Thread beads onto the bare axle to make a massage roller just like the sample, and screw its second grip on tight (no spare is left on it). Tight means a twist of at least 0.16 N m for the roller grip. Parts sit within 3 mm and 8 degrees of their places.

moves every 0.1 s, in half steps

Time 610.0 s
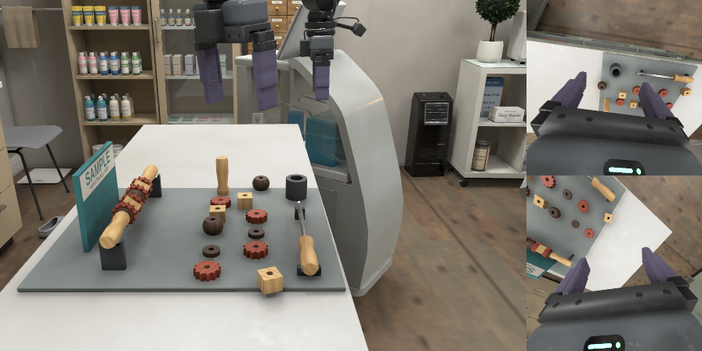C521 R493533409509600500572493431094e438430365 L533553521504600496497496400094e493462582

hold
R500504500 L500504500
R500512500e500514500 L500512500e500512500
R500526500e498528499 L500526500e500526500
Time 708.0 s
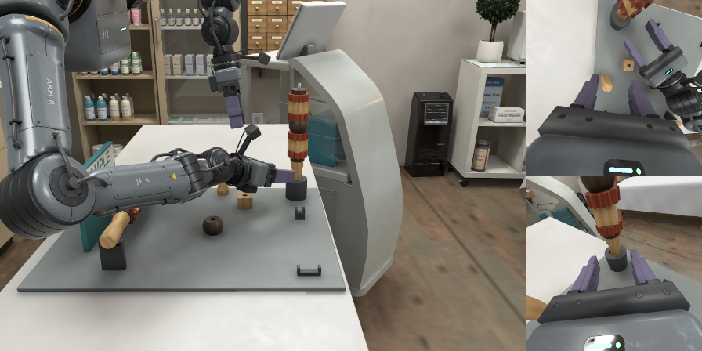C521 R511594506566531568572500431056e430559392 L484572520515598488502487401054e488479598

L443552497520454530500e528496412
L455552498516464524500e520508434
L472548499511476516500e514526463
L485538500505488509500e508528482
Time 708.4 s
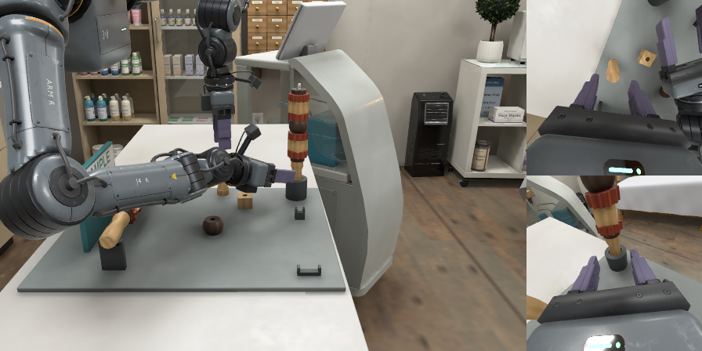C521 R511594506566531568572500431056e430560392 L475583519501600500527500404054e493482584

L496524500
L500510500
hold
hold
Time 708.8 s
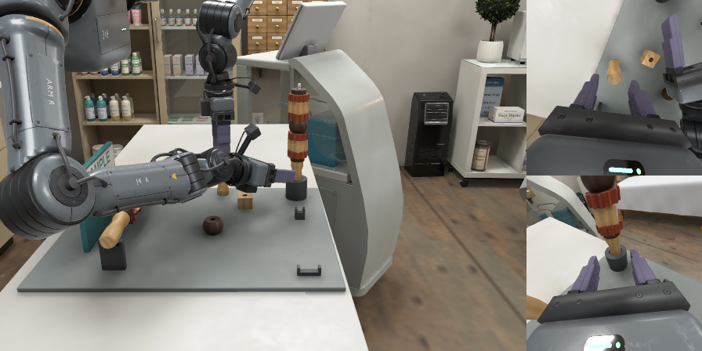C521 R511594506566531568572500431056e430560392 L475585519500600500528500404054e493484583

L500514500
L500530500
L500544500
L500548500
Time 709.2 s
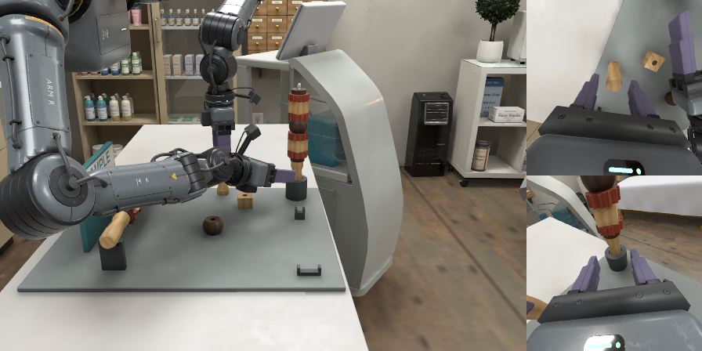C521 R511594506566531568572500431056e430560392 L475593519500600500528500404054e494489582

L498544499
L500534500500500500460
L500520500500500500460
L500508500500500500460
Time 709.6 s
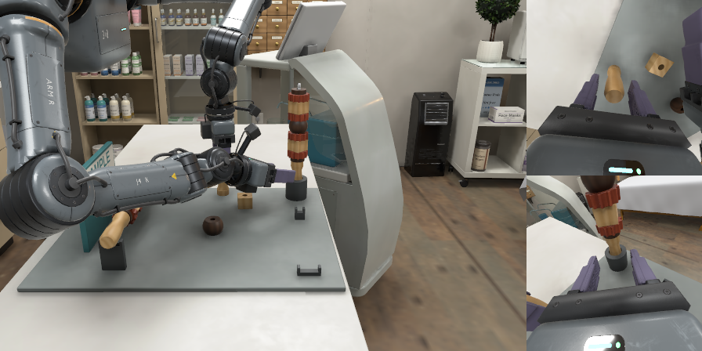C521 R511594506566531568572500431056e430560392 L475599519500600500528500404050e494495581

hold
L500500500500500500460
L500500500500500500470
hold
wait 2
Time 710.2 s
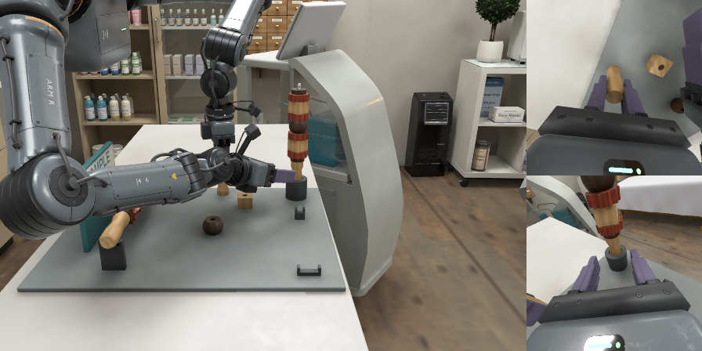C521 R511594506566531568572500431056e430560392 L475599519500600500528500404029e494495581

R509504508 L500484500
R520508520 L502464501500496500500
R529510532 L508438501500482500500e497454512
R536512537 L518418499500466500500e494442515
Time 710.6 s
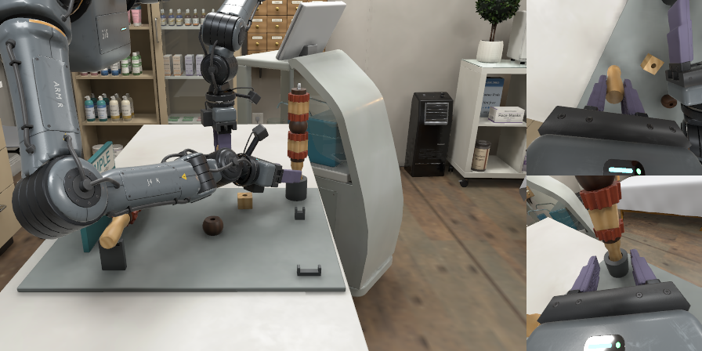C521 R516596511566531568572500431056e433562396 L476589519501600500537500407029e494489582

R535508535 L525418498500450500500e491448516
R527502527 L530428496499438502500e488442512
R518500519 L533432495499432502500e486434507
R512500512 L532432497502432501500e487442510
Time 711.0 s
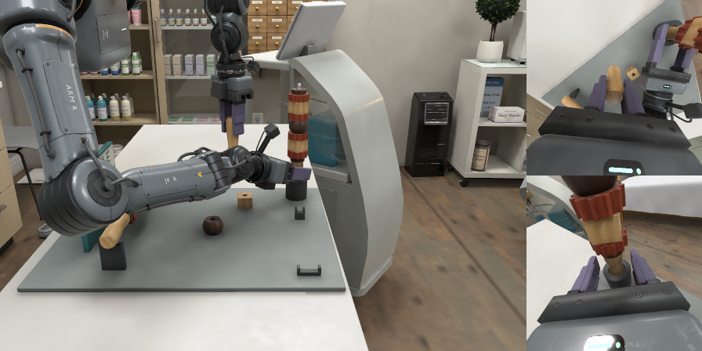C521 R522597517566531568572500431056e438565403 L483572519500600500576500435029e491476585

R507500505 L532432497500432500500e481436505
L533432495500430500500e481440505
L534432497500432500500e479444504
R500500500 L534432497500432500500e477444503
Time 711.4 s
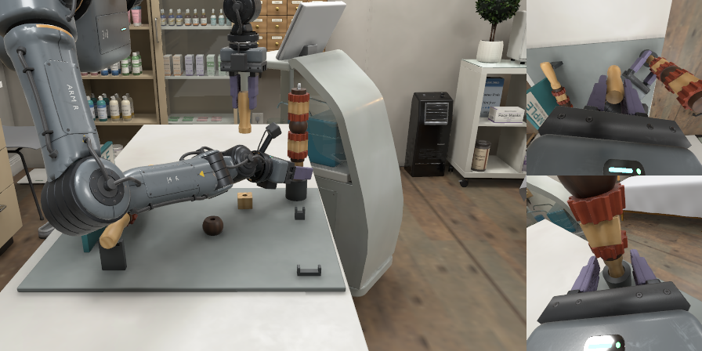C521 R522597517566531568572500431056e438565404 L491557518501600500598499482029e487463587

L532432497499430502500e478452501
L532432497499432502500e475450498
L532432497500432500500e476454496
L535432495500432500500e475454493
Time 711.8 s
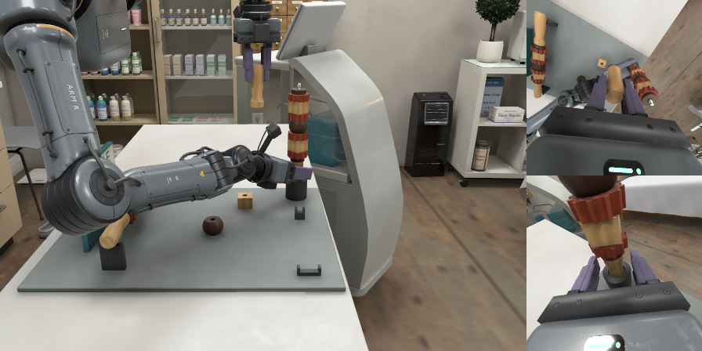C521 R522597517566531568572500431056e438565404 L498542517500600500594500535029e481452587

L535432495500432500500e474454491
L537434496500434500500e472454484
L553444495500442500500e479462473
L571456492500456500500e492480464
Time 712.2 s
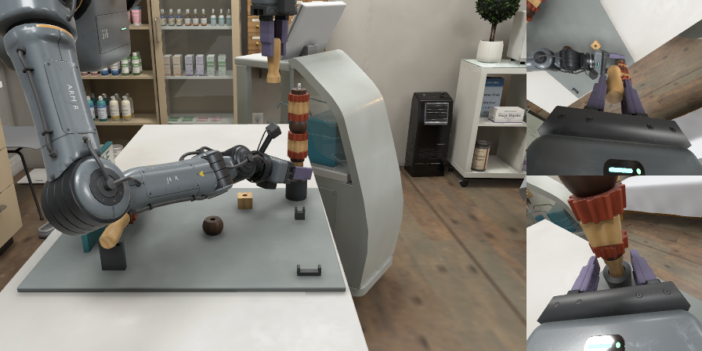C521 R522597517566531568572500431056e438565404 L508528516500600500568500573029e476442583

L573476493500476500500e505496463
L564496493e511506465
L541510496
L518516499
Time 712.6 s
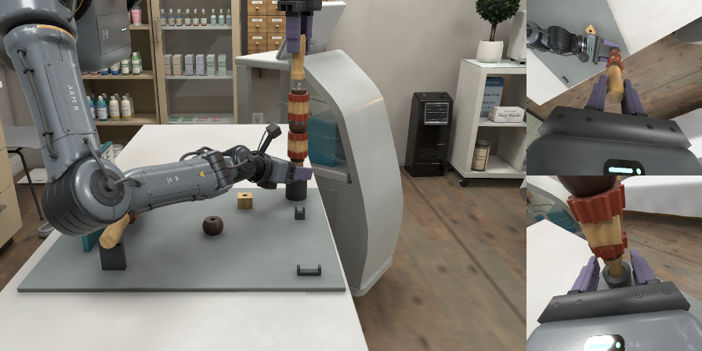C521 R522597517566531568572500431056e438565404 L520528515500600500563500578029e477443576

L504510500
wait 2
R500500500500500500486
L500502500
L502504501
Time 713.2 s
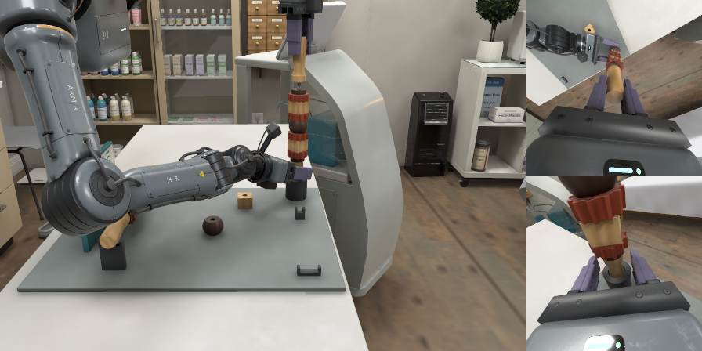C521 R522597517566531568572500431056e438565404 L520529515500600500563500578029e478443576

L502506501
L501508498
L500508500
L500508500
